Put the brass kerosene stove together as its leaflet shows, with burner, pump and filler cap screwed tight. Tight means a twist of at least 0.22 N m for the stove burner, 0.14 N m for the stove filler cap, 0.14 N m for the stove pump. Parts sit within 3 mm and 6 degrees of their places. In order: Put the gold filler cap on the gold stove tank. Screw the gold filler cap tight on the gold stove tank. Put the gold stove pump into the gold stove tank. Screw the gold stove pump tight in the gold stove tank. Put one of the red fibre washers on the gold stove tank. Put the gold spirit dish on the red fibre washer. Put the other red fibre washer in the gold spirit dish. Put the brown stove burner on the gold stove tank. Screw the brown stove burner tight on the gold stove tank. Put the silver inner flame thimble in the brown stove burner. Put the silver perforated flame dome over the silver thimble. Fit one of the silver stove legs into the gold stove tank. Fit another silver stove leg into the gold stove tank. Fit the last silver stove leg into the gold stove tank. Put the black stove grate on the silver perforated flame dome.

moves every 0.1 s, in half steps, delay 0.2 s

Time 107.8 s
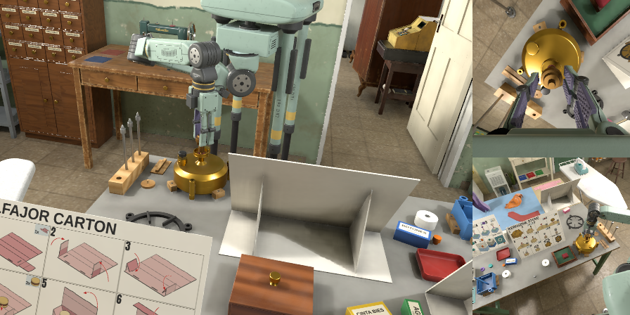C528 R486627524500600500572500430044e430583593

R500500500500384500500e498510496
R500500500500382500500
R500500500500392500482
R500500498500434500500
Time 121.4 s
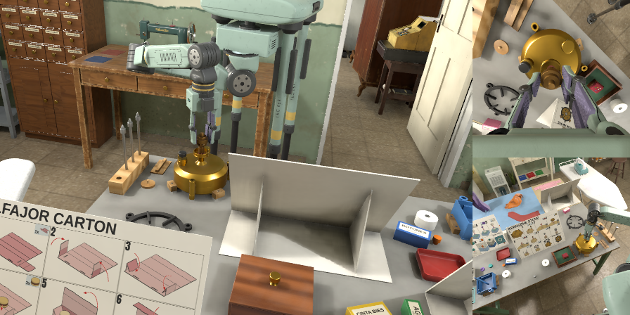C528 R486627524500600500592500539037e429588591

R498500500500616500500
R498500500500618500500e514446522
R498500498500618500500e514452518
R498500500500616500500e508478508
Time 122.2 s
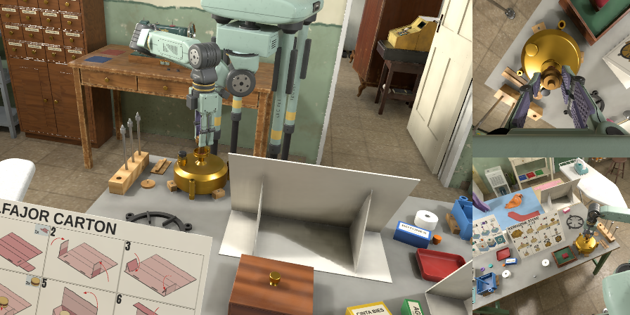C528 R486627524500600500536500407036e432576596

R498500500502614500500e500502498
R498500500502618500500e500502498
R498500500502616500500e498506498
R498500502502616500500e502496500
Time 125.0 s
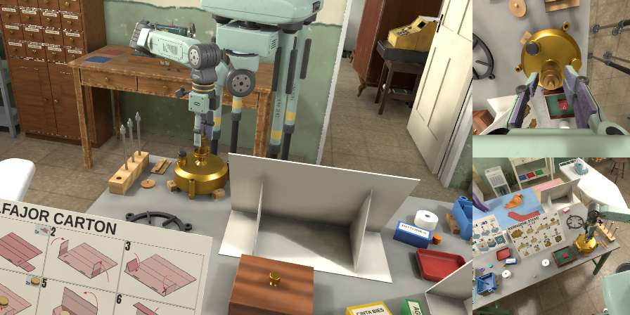C528 R486627524500600500517500599045e431578595

R500500500500392500500e494524490
R500500500500394500500e498508496
R500500500500392500500e500498500
R500502500500392500500e500500500
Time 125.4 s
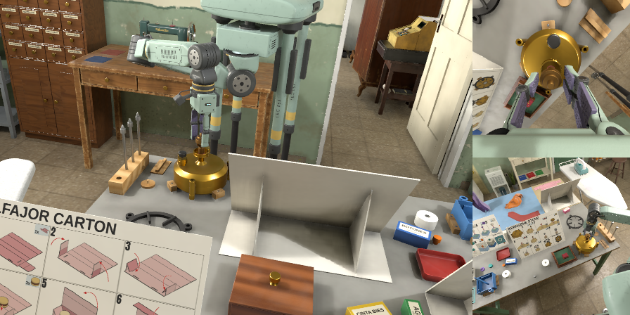C528 R486627524500600500443500582045e430584593

R500500500500392500500e500496502
R500500500500392500500e500500500
R500500500500392500500e498508498
R500500500500392500500e500502500
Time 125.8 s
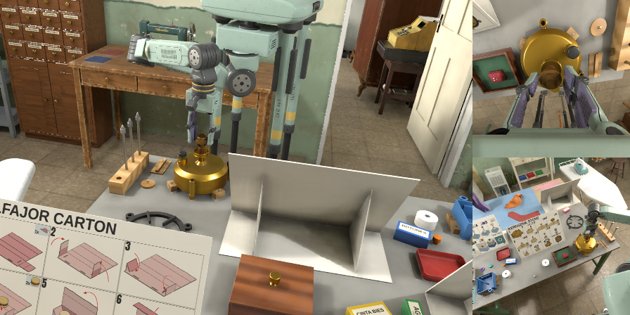C528 R486628524500600500402500519045e430584593

R500500500500390500500e500502498
R500500500500390500500e502494500
R502500500500392500500e500498500
R500500500500390500500e500494504
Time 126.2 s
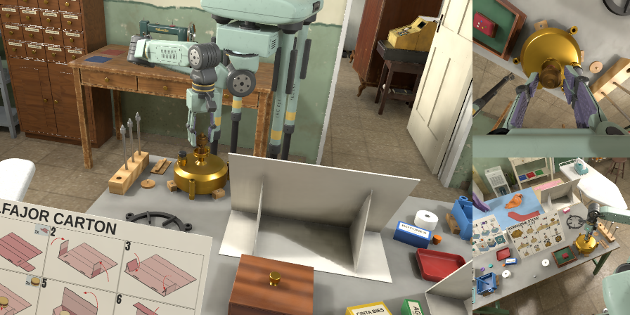C528 R486628524500600500416500445045e430584592

R500500500500390500500
R500500500500392500500e500498502
R500500500500392500500e500502500
R500498500500392500500e502490504
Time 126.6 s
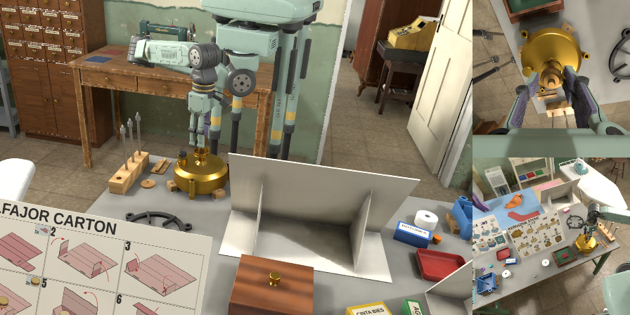C528 R486628524500600500479500402045e430585592

R500500500500390500500e500504498
R500500500500392500500e502492502
R500502500500398500481e500500500
R500500500500434500500
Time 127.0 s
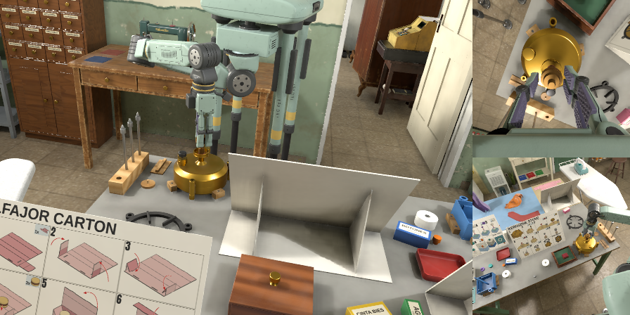C528 R486628524500600500552500415045e430584592

R500500500500484500500
R500500500500540500500
R498500500500582500500
R498500500500602500500
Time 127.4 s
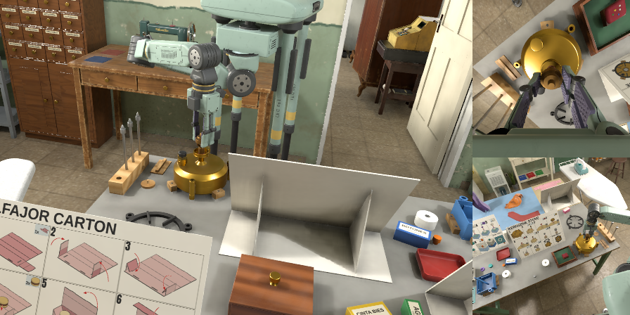C528 R486628524500600500567500425037e430583593

R498500500500606500500
R498500500500608500500e508476508
R498500500500608500500e506484506
R498500500500608500500e500502498
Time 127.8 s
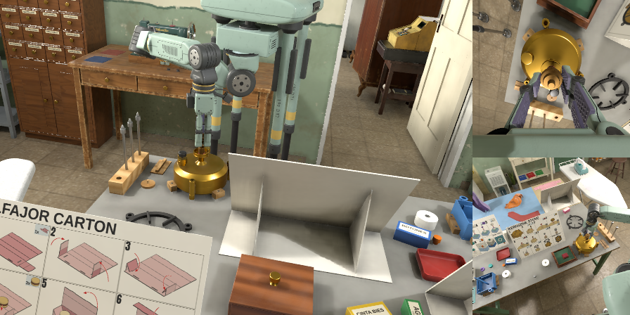C528 R486628524500600500491500400036e432576596

R498500500500608500500e502494502
R498500500500606500500e498504500
R498500500500606500500e502496502
R498500500500606500500e498506498
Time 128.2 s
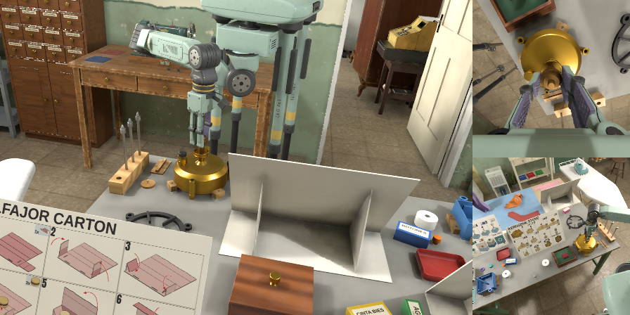C528 R486628524500600500431500427036e432575596

R498500500500604500500e502494502
R498500500500606500500e498504498
R498500500500608500500e502496502
R498500500500606500500e498506500
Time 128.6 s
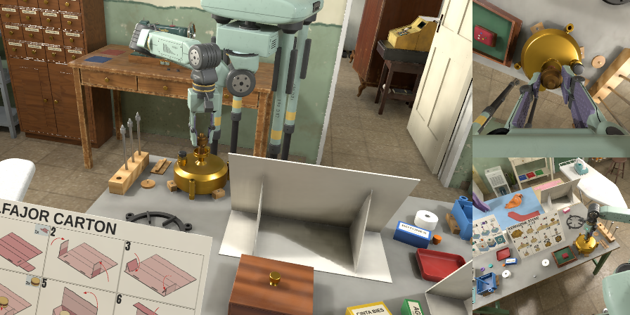C528 R486628524500600500400500494036e432575596

R498500500500606500500e502494504
R498500500500608498500e498504500
R498500500500602498500e500496504
R498500500500570500500
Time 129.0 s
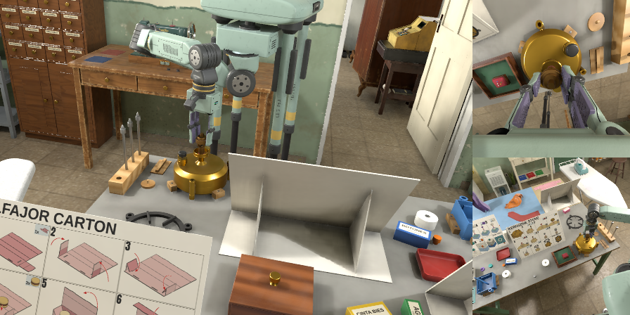C528 R486628524500600500421500562036e432575596

hold
hold
hold
R498500502500502500511
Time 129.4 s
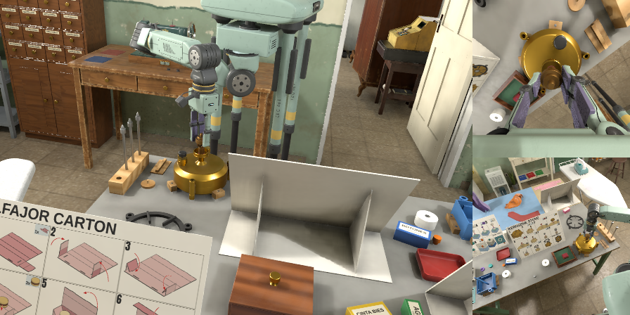C528 R486628524500600500443500582036e432574596

hold
R500500500
hold
R500492500
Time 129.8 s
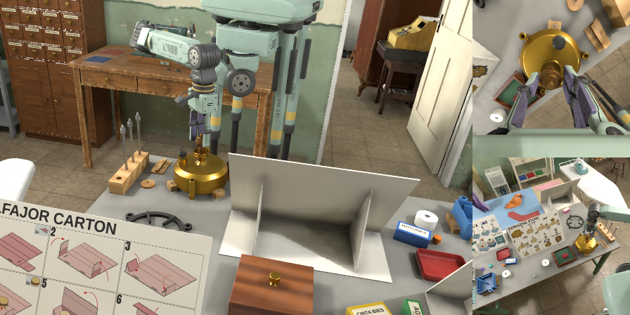C528 R485628524500600500443500582047e432574596

R500476500
R506460504
R518450508
R542458520500500500486e506496486
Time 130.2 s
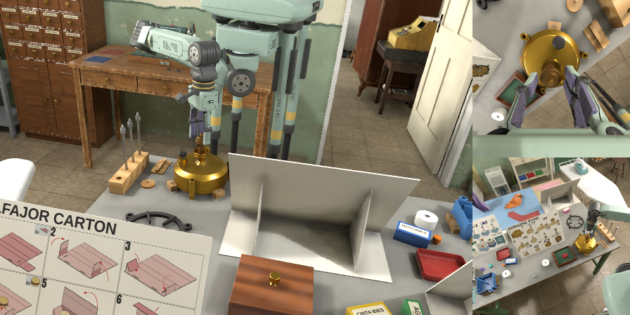C528 R486623524500600500443500582047e433572597

R574476535e504510470
R596492545e510500464
R602496549e516494454
R608498547500496502500e522496438
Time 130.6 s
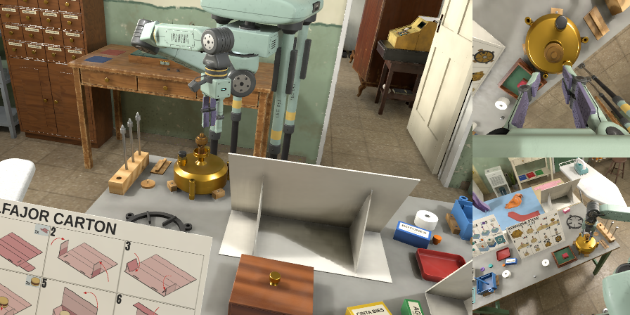C528 R499618530500600499444500583033e435571592

R610500541498488502500e534490426
R612504531496478506500e545496404
R614508523494470508500e561494392
R618514513490460510500e579504375
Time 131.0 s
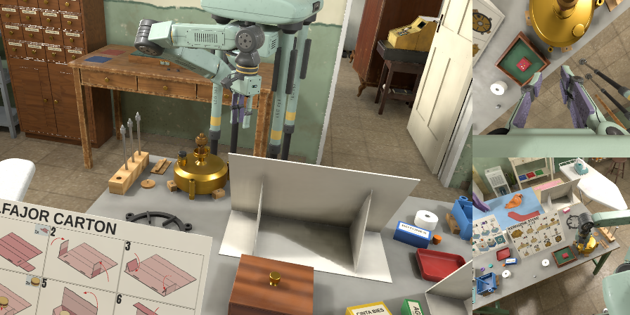C528 R521617539497600497438500578033e441569578

R614516503486452512500e593494387
R614520499482448512500e603502389
R616520497480446512500e611506399
R616522495478444508500e611502419
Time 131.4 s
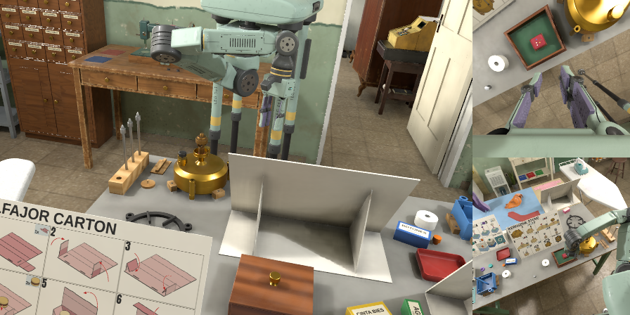C528 R545620541490599486416500554033e461569554

R614526491476442506500e606500437
R610532483474440504500e600526437
R608542475474436502500e588540445
R598552467474436500500e562540462
